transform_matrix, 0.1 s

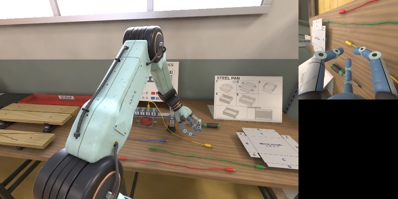R 439 -310 88, -27 -65 -71, 36 62 -70, 28, tips 0 -22 147, 19 11 146, -19 11 146. Base. Camera -146 -159 578, 87 14 -47, 14 -99 -3
matrix: -0.892 0.364 -0.268 0.439 0.446 0.618 -0.647 -0.310 -0.070 -0.697 -0.714 0.088; gripper: 0.028; thumb: 0.000 -0.022 0.147; index: 0.019 0.011 0.146; middle: -0.019 0.011 0.146
base: 0.000 0.000 0.000

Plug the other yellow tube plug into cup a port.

matrix: -0.945 0.240 -0.220 0.428 0.325 0.640 -0.696 -0.329 -0.026 -0.730 -0.683 0.065; thumb: 0.000 -0.023 0.146
